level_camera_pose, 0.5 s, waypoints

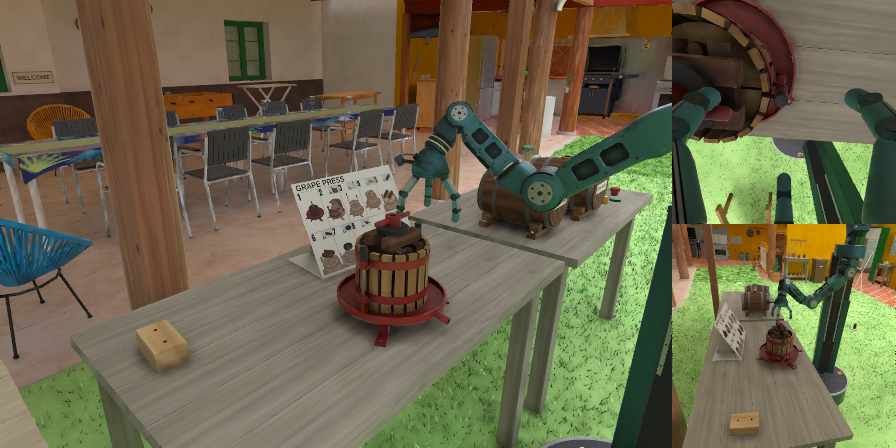R 231 366 1112, -1 100 0, 94 1 34, 137, tips 0 -78 152, 66 38 152, -65 38 152. Base. Camera 619, 0 34 94, 100 1 0
R558591528499600500594501534137t500500500i500500500m500500500 B500500500

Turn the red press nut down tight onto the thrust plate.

R555582532500600500592500539123t500520504
